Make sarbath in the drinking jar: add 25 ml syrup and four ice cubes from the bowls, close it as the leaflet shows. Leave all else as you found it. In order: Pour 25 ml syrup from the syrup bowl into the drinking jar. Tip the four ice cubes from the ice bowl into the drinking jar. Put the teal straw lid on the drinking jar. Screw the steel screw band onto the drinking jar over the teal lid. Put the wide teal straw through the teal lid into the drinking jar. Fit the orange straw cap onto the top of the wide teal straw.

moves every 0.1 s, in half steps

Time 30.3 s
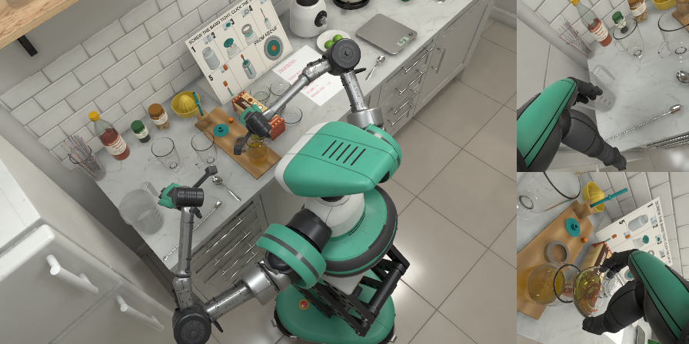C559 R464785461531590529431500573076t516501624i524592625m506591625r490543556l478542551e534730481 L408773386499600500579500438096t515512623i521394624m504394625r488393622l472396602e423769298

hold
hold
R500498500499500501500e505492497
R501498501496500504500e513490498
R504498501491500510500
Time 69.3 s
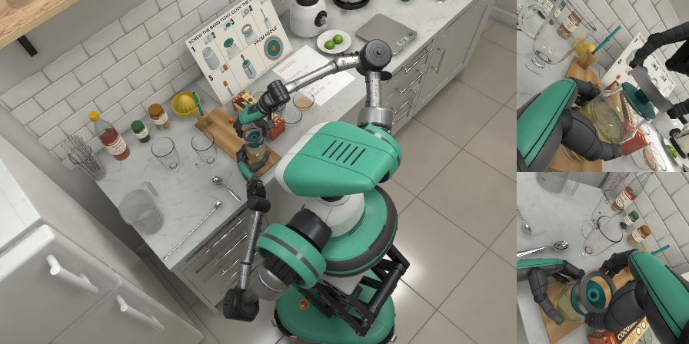C559 R459788458500600500401500512064t515508624i524587625m506587625r490542556l478541551e561744492 L459811456544509589590500455073t515497625i521410625m504409625r488408621l473411609e444831323

R505516497
R503516500
R500514500
R500512500
R501510499
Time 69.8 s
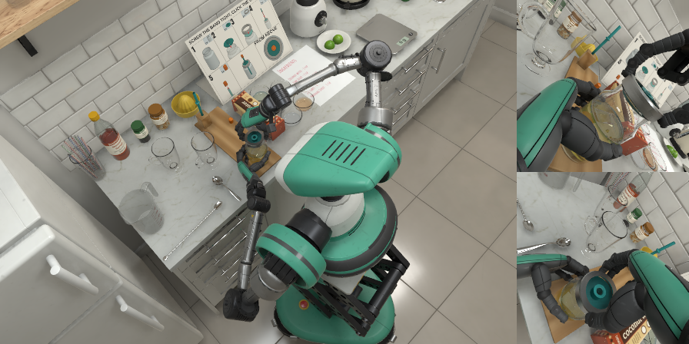C559 R460792457501600500401501512064t515508624i524587625m506587625r490542556l478541551e561746492 L459811456544509589589500455073t516497625i521410625m504409625r488408621l473411609e444831323

R501508499
hold
R500502500
hold
hold
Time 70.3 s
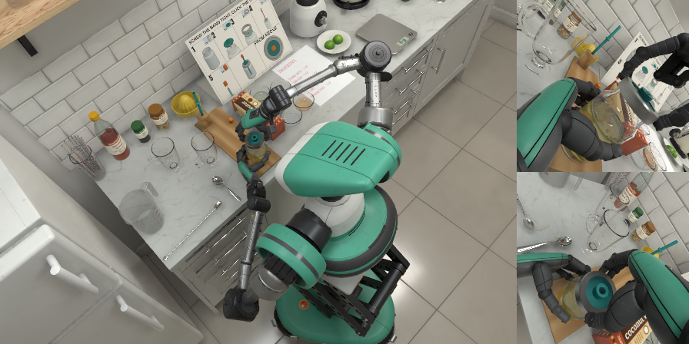C559 R460793457501600500401501512064t516509624i524587625m506587625r490542556l478541551e561746493 L459811456544509589590500455073t515497625i521410625m504409625r488408621l473411609e444831323

Rt501539491i498481499r499501499
R500500500501504501500t501542490i498479499m500478496
R500500500501532501500t502544488i498478498m500477495e490478494
R501500499500562500500
R500498497501588499500 L500498497
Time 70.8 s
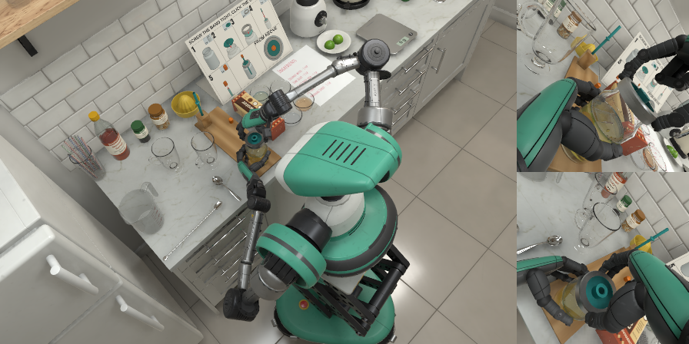C559 R460793457500600500406501534063t516509624i524587626m507587625r489543556l478542551e558742491 L459811457544509589590500455073t516497625i521410625m504409625r488408621l473411609e444830323

R499498499501602499500e420434467
R499498499503608500500
R499498499503610500500
R499500499503612500500e402456445
R497500500503612500500
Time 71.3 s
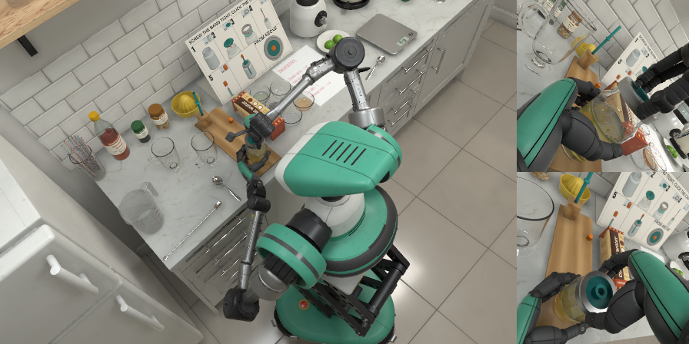C559 R460793457501600500465501594063t515509624i524587626m507587625r489543556l478542551e535728481 L459811457544509589590500456073t516497625i521410625m504409625r487408621l473411609e444830323

R499500499501610499500e420468437
R500500500500610500500e433466430
R500498500500610500500e444476437
R499500501500610500500
R497500503500610500500
